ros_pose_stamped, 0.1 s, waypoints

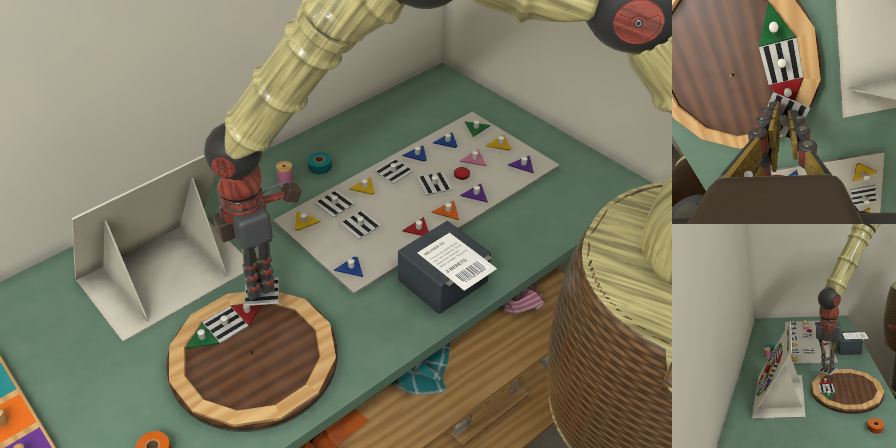R 648 211 82, -1 -1 -100, 89 -46 0, 11. Camera -24 866 1066, 44 -58 -68, -82 -57 -5
pose: {position: {x: 0.6477, y: 0.2108, z: 0.0821}, orientation: {x: 0.853, y: 0.522, z: -0.006, w: 0.002}}
gripper: {position: 0.0107}

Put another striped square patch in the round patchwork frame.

pose: {position: {x: 0.6530, y: 0.2503, z: 0.0797}, orientation: {x: 0.845, y: 0.535, z: -0.002, w: -0.001}}
gripper: {position: 0.0069}
